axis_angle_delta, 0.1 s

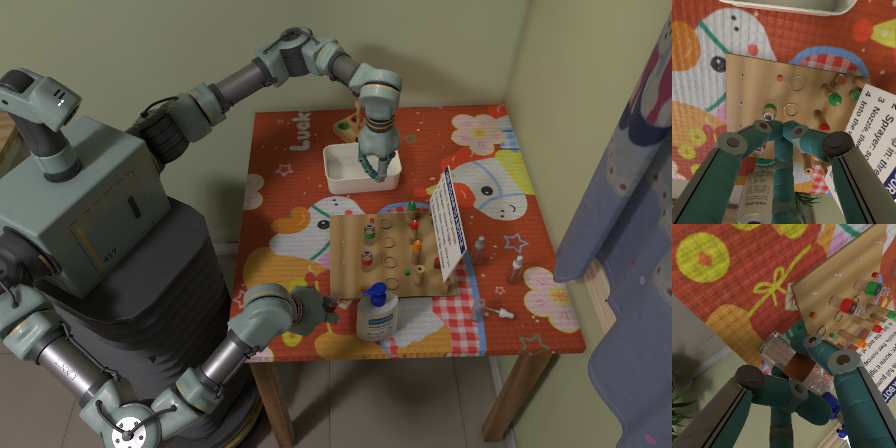R 506 108 117, 8 58 -81, 41 72 55, 29, tips 0 28 102, 18 5 151, -19 6 152. L 464 447 199, 0 1 -100, 35 94 1, 0, tips 0 6 148, 6 -4 148, -7 -5 147. Base. Camera 836 -369 1102, -33 54 -77, 87 48 -3

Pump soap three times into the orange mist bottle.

right position: 3.2 -1.0 0.8; rotation: -0.84 0.36 -0.40 6.3; gripper: 1.4; thumb: 0.0 0.0 0.0; index: -1.9 -0.3 -0.7; middle: 1.9 -0.4 -0.7
left position: 3.7 -7.4 0.8; rotation: -0.04 -0.05 1.00 10.5; gripper: 0.0; thumb: 0.0 -0.5 -0.3; index: -0.6 0.5 -0.3; middle: 0.6 0.4 -0.3
base: 0.0 0.0 0.0
